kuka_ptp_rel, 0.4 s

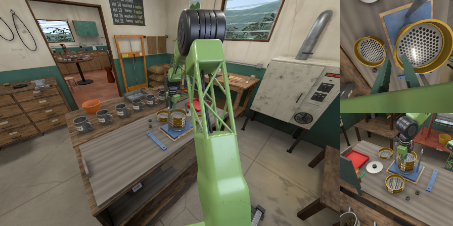R joints -1 32 99 0 49 -120, 844 13 172, 0 0 -100, -86 -51 0, 28. Torso joints 619. Base. Head -10 33. Camera 27 179 681, 83 -15 -54, -18 -98 0

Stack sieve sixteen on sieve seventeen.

PTP_REL {A1 0.00, A2 1.05, A3 1.00, A4 0.00, A5 -2.07, A6 0.00}
